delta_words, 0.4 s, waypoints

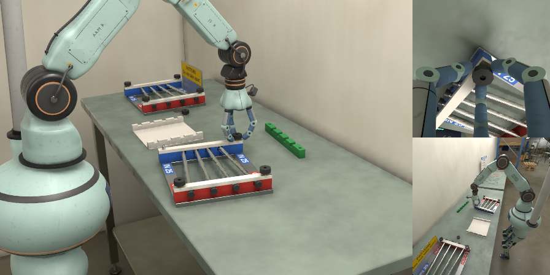R 70 558 1427, 1 100 0, 33 0 -95, 31, tips 0 -23 146, 22 11 146, -21 11 146. Base. Camera 623, -1 37 93, 100 4 0

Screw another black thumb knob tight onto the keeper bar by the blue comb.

R right 1 ccw 50 open 5t500497500i501501500m499500500 B500500500
